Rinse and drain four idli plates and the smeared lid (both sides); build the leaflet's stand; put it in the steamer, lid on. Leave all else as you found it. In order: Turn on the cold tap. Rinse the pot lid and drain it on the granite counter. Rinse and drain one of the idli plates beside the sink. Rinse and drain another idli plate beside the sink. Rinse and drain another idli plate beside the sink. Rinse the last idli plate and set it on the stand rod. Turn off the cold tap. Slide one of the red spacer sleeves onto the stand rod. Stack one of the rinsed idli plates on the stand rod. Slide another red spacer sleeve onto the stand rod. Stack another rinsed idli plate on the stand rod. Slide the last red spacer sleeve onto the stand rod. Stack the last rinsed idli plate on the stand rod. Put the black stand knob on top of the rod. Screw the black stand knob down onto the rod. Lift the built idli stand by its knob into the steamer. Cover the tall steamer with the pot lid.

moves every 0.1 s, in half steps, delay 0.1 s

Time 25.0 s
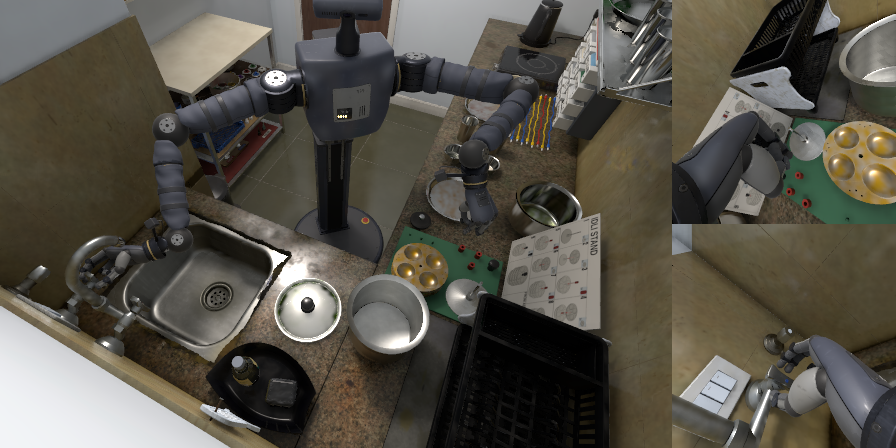C554 R349692344459500409409500541034t515522624i524571625m506571625r490541566l479539560e385652441 L596693387500600499465500594000t521456580i517453624m506456575r490460566l478461560e638640474

Rt500504500i500496500m500495500
Rt500504500i500496500m500495500
Ri500496500m500495500
Rt500503500i500496500m500495500
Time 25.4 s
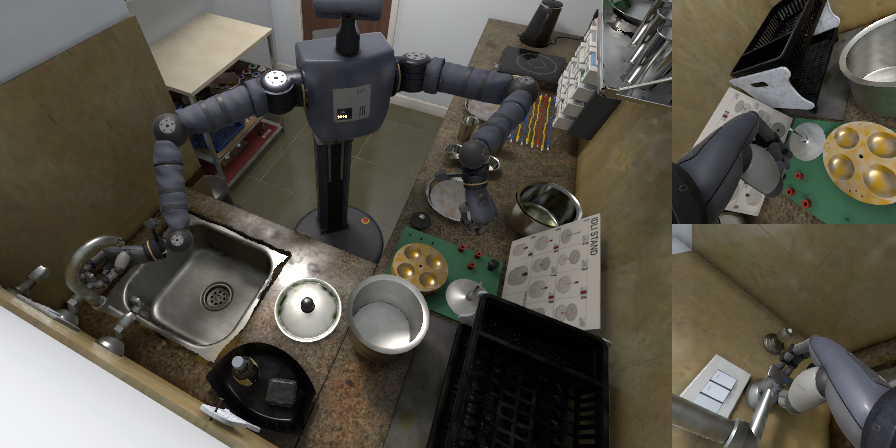C554 R349692343459500409409500541022t515528624i524565625m506564625r490541566l479539560e385652441 L596693387500600499465500594000t521456580i517453624m506456575r490460566l478461560e638640474

Rt500503500i500496500m500495500
Rt500504500i500496500m500499500
Rt500499500i500496500
Ri500495500
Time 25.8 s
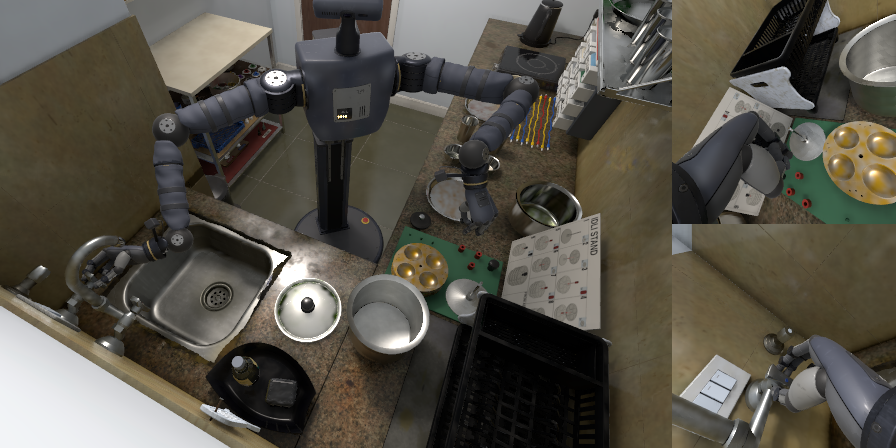C554 R349692344459500409409500541019t515528625i524561626m507563626r490541566l479539560e385652441 L596693387500600499465500594000t521456580i517453624m506456575r490460566l478461560e638640474

Rt500504499i499499500m500497499
Rt501513497i499496498m499493497r500500498l500501498
Rt501521494i498492497m499490496r500500497l501500497
Rt501522493i498490496m499489495l501500497
Rr500500497l501501497
